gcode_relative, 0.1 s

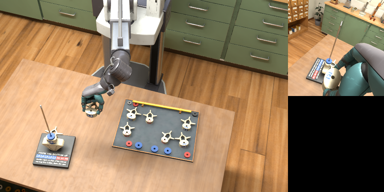R 786 127 331, 37 3 -93, 10 -100 0, 23, tips 15 16 122, 15 76 123, 7 32 70, -8 28 64, -17 31 57. Base. Camera 1570 564 1615, -58 -15 -80, -29 96 3

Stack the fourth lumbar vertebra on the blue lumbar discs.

G91 G1 X5.5 Y-19.1 Z12.0 A0.1 B0.1 C0.9 S8.1
